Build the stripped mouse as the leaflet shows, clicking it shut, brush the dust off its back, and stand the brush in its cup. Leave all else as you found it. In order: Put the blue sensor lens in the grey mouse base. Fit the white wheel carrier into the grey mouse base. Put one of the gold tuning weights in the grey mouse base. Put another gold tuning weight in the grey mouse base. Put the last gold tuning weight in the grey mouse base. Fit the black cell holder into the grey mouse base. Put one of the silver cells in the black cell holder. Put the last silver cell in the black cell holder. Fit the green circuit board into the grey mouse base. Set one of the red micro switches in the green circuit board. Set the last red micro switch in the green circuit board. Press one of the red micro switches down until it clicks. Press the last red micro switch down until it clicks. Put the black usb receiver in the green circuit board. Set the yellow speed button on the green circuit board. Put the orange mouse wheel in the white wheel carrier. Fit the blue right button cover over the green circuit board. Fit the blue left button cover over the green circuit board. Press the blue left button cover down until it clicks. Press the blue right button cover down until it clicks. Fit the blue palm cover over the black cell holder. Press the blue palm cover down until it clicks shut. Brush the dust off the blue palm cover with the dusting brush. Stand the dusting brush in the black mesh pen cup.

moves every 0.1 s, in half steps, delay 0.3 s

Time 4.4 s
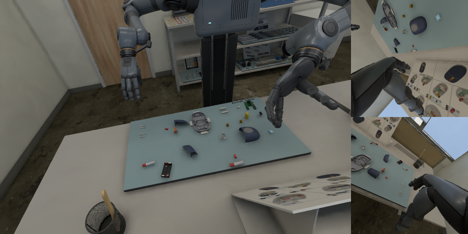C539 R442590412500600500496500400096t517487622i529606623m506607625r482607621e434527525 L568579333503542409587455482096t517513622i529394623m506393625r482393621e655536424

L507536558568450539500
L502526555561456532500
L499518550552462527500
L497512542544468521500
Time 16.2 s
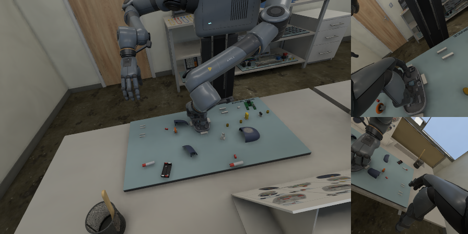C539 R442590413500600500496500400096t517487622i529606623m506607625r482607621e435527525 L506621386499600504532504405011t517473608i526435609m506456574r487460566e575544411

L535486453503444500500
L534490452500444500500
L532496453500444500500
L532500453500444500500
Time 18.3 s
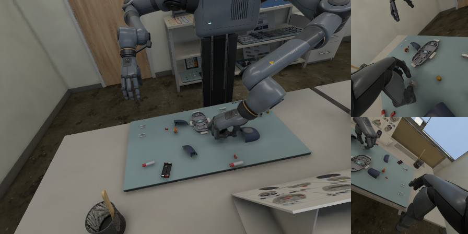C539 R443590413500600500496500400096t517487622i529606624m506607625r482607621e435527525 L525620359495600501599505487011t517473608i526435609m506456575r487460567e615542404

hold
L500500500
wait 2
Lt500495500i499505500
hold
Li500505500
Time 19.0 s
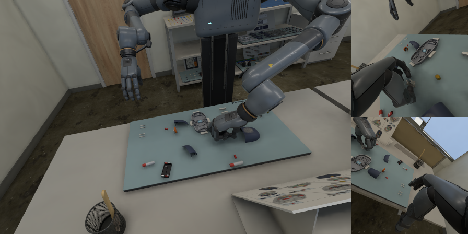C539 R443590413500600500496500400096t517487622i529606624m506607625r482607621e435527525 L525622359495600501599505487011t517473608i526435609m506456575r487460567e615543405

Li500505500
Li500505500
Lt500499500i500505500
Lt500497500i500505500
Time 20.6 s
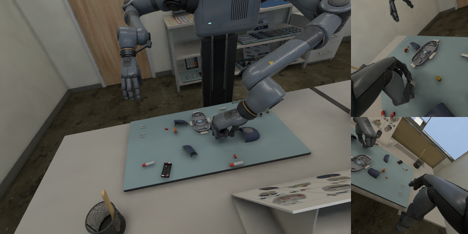C539 R443590413500600500496500400096t517487622i529606624m506607625r482607621e435527525 L524619360495600501599505485000t517465608i524448610m506456570r487460562e615542405

L463490537500556500500e426496498
L462494538501556499500
L461496537501556499500m500499499r500499499
L462500536500556500500
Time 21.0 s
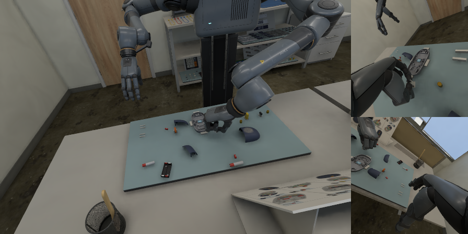C539 R443590413500600500496500400096t517487622i529606624m506607625r482607621e435527525 L518617366496600503589505454000t517465608i524448609m506456567r487459560e607543404

L465502536499552499500
L472508528499542499500
L483514517500526500500
L493514507500512500500
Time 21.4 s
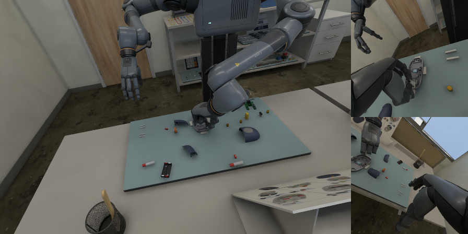C539 R443590413500600500496500400096t517487622i529606623m506607625r482607621e435527525 L510617374497600505563505422000t517465608i524448609m506455565r487458559e588542406

L499510501
L501506499
L500504500
hold
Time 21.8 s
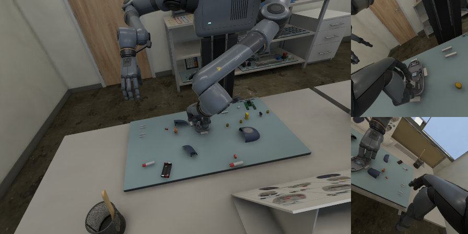C539 R442590413500600500496500400096t517487622i529606623m506607625r482607621e435527525 L506619378499600505549505413000t517465608i524448609m506455565r487458559e572542411

hold
hold
L504500499501496501500
L506502500503492500500
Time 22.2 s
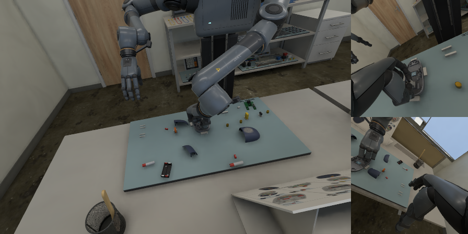C539 R443590413500600500496500400096t517487622i529606623m506607625r482607621e435527525 L506620378499600505549505413000t517465608i524448609m506455565r487458559e571542412

L504502501503494500500
L500504500
hold
L499502501
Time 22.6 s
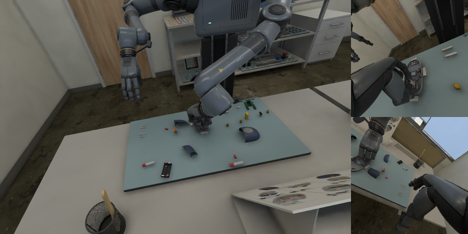C539 R443590413500600500496500400096t517487622i529606623m506607625r482607621e435527525 L507620378499600506552506415000t517465608i524448609m506455565r487458559e573543411

L500504500
L501506499
hold
L500504500
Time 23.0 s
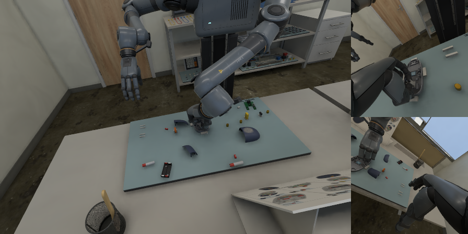C539 R442590413500600500496500400096t517487622i529606623m506607625r482607621e435527525 L507621378498600506552506415000t517465608i524448609m506455565r487458559e573543412

hold
hold
Li500503499
Lt501499500i500501500
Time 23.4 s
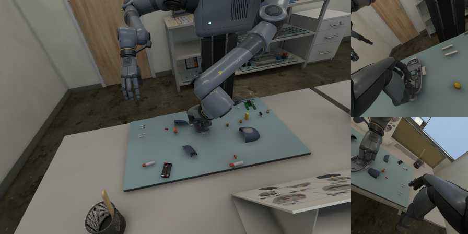C539 R443590413500600500496500400096t517487622i529606624m506607625r482607621e435527525 L507622377498600506552506415000t517465607i524448609m506455565r487458559e571543413

Lt500501500i500499500
L501500501t500502500
Lt500502500i500498499
Lt500503500i500498500
L500500500t500506500i501492500m500500501r500500501
Li501491500m500501505r500501504
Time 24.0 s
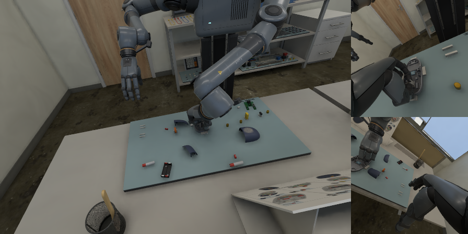C539 R443590413500600500496500400096t517487622i529606623m506607625r482607621e435527525 L507622378498600506552506415000t517466608i524447609m506455565r487458559e571543412

Lt501503500m500500506r500501505
Lt501499500m500500506r500501505
L500498500m500500505r500501504
L501490499r500500503
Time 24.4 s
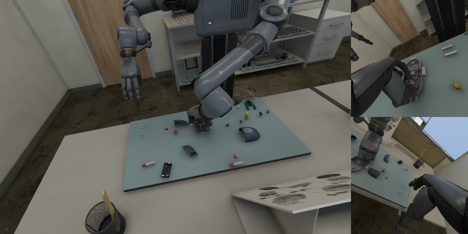C539 R443590413500600500496500400096t517487622i529606623m506607625r482607621e435527525 L507622378498600506552506415007t516471607i525440609m506456567r487459560e572543412

L504482499500498500500r500500502
L521480498499492501500m500500501e573496463
L542486497499486501500
L568492497500478500500
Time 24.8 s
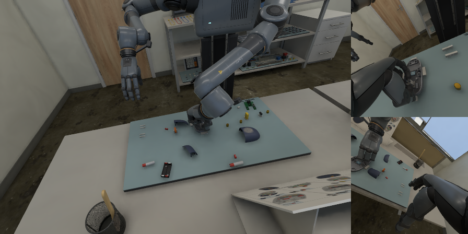C539 R443590413500600500496500400096t517487622i529606623m506607625r482607621e435527525 L507621377498600506552506415008t517471607i525437609m506456574r487460565e573543412

L582498497500474500500
L585504497499472501500
L576508497499474501500e603498501
L555514498500482500500
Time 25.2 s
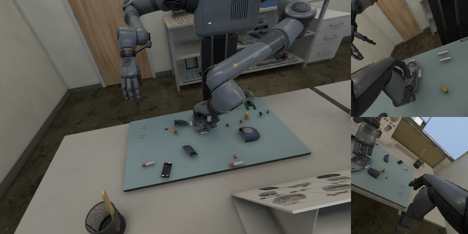C539 R443590413500600500496500400096t517487622i529606624m506607625r482607621e435527525 L515618377498600505560505420007t517470607i525437609m506456575r487460566e592543405

L534516500500490500500
L514514500500494500500
L504508499
L500504500
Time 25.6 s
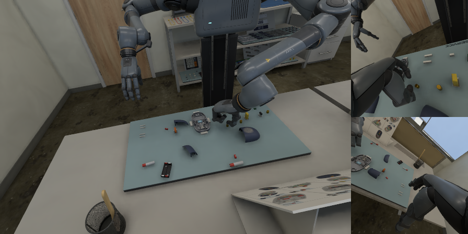C539 R443590413500600500496500400096t517487622i529606624m506607625r482607621e434527525 L531619376496600503574505432007t517470607i525437609m506456575r487460566e614543405

L500502500
hold
hold
hold
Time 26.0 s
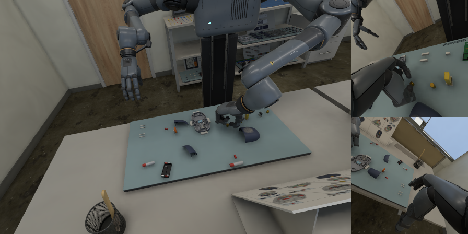C539 R443590413500600500496500400096t517487622i529606623m506607625r482607621e435527525 L533621376496600503575505434007t517470607i525437609m506456575r487460566e616544405

L497504500
L497508500503502500500
L497508500
hold
hold
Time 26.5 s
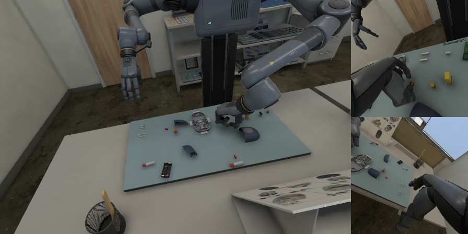C539 R443590413500600500496500400096t517487622i529606623m506607625r482607621e435527525 L533622376496600503575505434007t517470607i525437609m506456575r487460566e616544406

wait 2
Lt500498500i500502500
Lt500496500i500505500
hold
Lt500497500i500505500
Lt500498500i500505500
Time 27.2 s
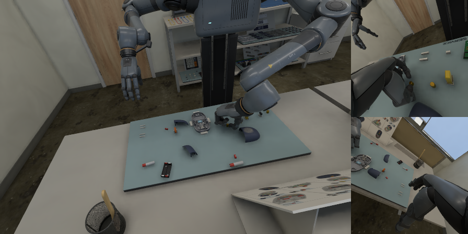C539 R443590413500600500496500400096t517487622i529606623m506607625r482607621e435527525 L532623376496600504575505434007t517470607i525437609m506456575r487460566e614545406

Lt500498500i500505500
Lt500497500i500505500
Lt500496500i500505500
Lt500499499i500501499
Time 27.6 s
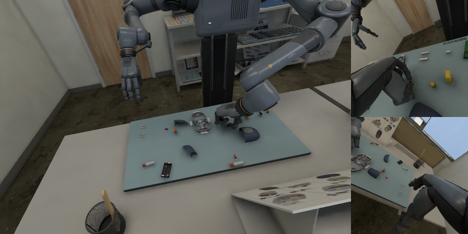C539 R443590413500600500496500400096t517487622i529606624m506607625r482607621e435527525 L532623376496600504575505434000t517466608i525443609m506456575r487460566e614545406

Lt501497497i500503497m500500497r500500498
Lr500500497
L500494500t501495498i500505498m500500497
L497484503m500500497r500500497
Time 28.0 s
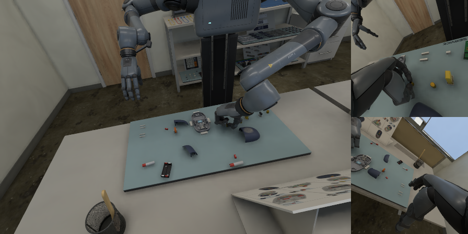C539 R443590413500600500496500400096t517487622i529606624m506607625r482607621e435527525 L532623376496600504575505434000t517466608i525446610m506456575r487460566e615545406

L489476511500508500500
L475476523500516500500m500500497r500500497
L456480538500524500500
L445484550499532499500m500500497r500500497e446492492
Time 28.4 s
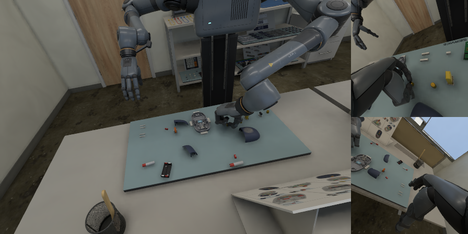C539 R443590412500600500496500400096t517487622i529606624m506607625r482607621e435527525 L532621376496600504575505434000t517466608i525446609m506456571r487460563e615544405

L437488556499538499500e434494496
L435492557500538500500e426498500
L438498557500538500500m500500498r500499499e428500508
L444504551499534501500e428504510
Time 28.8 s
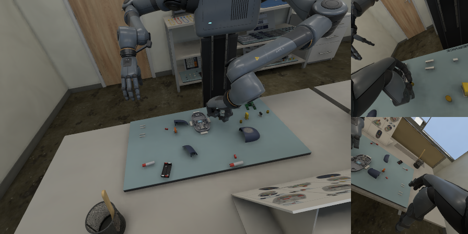C539 R443590412500600500496500400096t517487622i529606623m506607625r482607621e434527525 L524617383497600504562505422000t517466608i525446609m506456568r487460560e608543404

L458512537500524500500
L475516523500514500500
L489514511
L497510503
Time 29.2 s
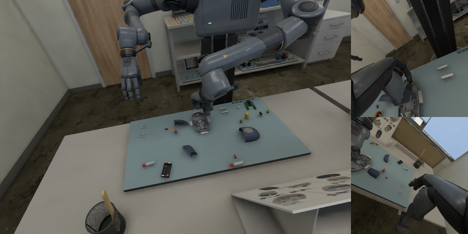C539 R443590413500600500496500400096t517487622i529606624m506607625r482607621e435527525 L510617395498600504538505408000t517466608i525446609m506456566r487459558e592543405

L500506500
L500504500500502500500
hold
hold
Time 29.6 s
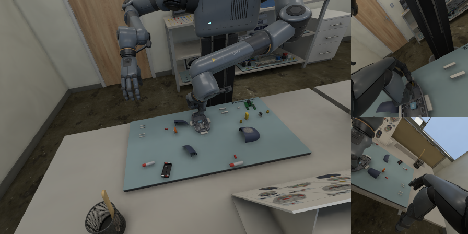C539 R443590413500600500496500400096t517487622i529606624m506607625r482607621e435527525 L507620398499600504533504406000t517466608i525446609m506456565r487459558e587545407

hold
L503498500504498501500
L504498499509498503500
hold
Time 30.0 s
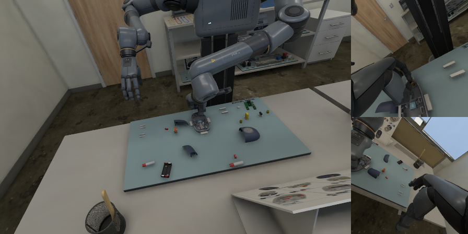C539 R443590413500600500496500400096t517487622i529606623m506607625r482607621e435527525 L507620398499600504532505405000t517466608i525446610m506456565r487459558e586545407

L500502500
L499504501
hold
L500502500
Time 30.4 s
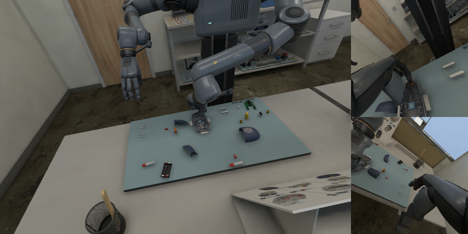C539 R443590412500600500496500400096t517487622i529606624m506607625r482607621e435527525 L507620398498600508532509406000t517466608i525446609m506456565r487459558e586546407

L500504500
hold
hold
hold
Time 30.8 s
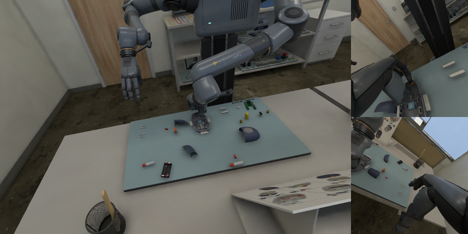C539 R443590413500600500496500400096t517487622i529606623m506607625r482607621e435527525 L507621398498600508532508406000t517466608i525446609m506456565r487459558e586546408

L500502500
L500504500
L500504500500502500500
L500504500
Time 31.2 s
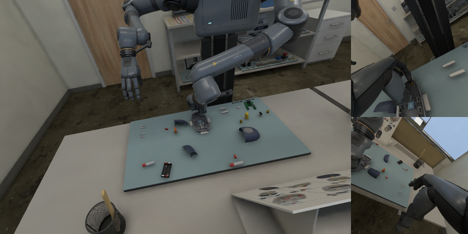C539 R443590413500600500496500400096t517487622i529606623m506607625r482607621e435527525 L507621398498600508532508406000t517466608i525446610m506456565r487459558e586546408

hold
hold
hold
L500500500
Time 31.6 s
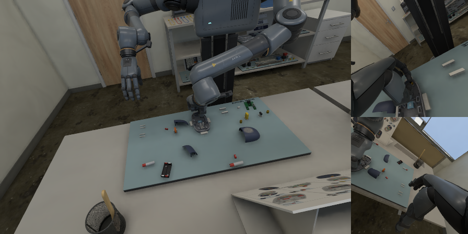C539 R443590413500600500496500400096t517487622i529606624m506607625r482607621e435527525 L507622398498600508532508406000t517466608i525446610m506456565r487459558e585546408

hold
hold
hold
hold
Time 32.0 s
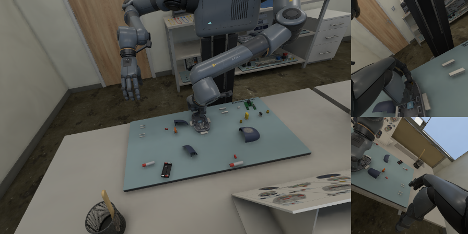C539 R443590413500600500496500400096t517487622i529606623m506607625r482607621e435527525 L507622398498600508532508406000t517466608i525446610m506456565r487459558e585547408

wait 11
Lt502495498i500505496r500499500
hold
Lt502496499i500504497
Lt500498500i500502500
Lt499500500i500499501r500501500
Lt499501500i500498501
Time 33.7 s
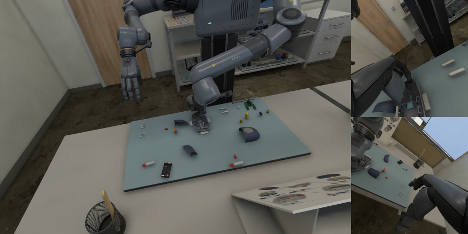C539 R443590413500600500496500400096t517487622i529606623m506607625r482607621e435527525 L507622398498600508532508406000t517466608i525446609m506456565r487458558e585547408

Lt500503500i500497500
Lt501505500i501493500m500500502r500501502
Lt501505499i501492499m500501505r500501505
Lt500502499m500501507r500501506
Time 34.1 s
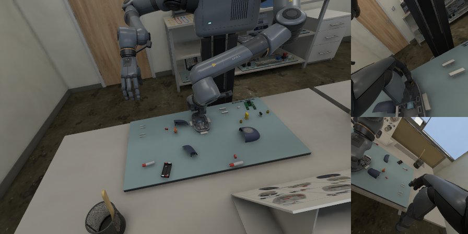C539 R443590413500600500496500400096t517487622i529606623m506607625r482607621e435527525 L507622398498600508532508405000t516466608i525445610m506456565r487459558e585547408

Lm500500506r500500505
Lm500499505r500500504
L500498500
L508484497500496500500m500500502
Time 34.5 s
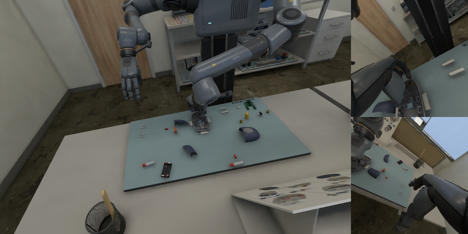C539 R443590413500600500496500400096t517487622i529606623m506607625r482607621e435527525 L507622398498600508532508406007t517471607i525437609m506457571r487460563e585547408

L521470490499492499500
L545470477497484500500e568482477
L569480467499474501500e592484478
L583490461500470500500e602488488
